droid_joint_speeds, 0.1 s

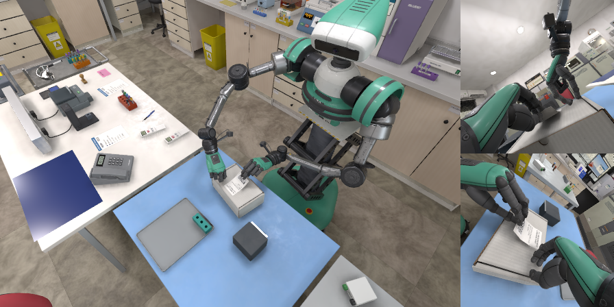R joints 86 28 -98 60 117 -52 -59, 594 -92 93, -1 -6 -100, 20 98 -6, 12, tips 15 33 124, 24 61 125, 6 61 125, -10 40 66, -22 39 60. L joints 30 20 -74 95 -70 -73 100, 511 -13 114, 85 1 -53, -52 -5 -85, 0, tips 14 -41 123, 23 -51 124, 5 -52 125, -10 -43 56, -22 -42 51. Torso joints 242. Base. Camera 949 535 1070, -36 -55 -75, -82 57 -2

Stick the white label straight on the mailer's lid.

[0.00, 0.00, 0.00, -0.01, 0.00, 0.00, -0.01, 0.84, 0.000, 0.000, 0.000, 0.000, 0.000, 0.000, 0.000, 0.000, 0.000, 0.000, 0.000, 0.000, 0.000, 0.000, 0.000, 0.00, -0.01, 0.00, -0.02, 0.00, 0.00, 0.01, 1.00, 0.000, 0.000, 0.000, 0.000, 0.000, 0.000, 0.000, 0.000, 0.000, 0.000, 0.000, 0.000, 0.000, 0.000, 0.000, 0.000, 0.000, 0.000, 0.00]
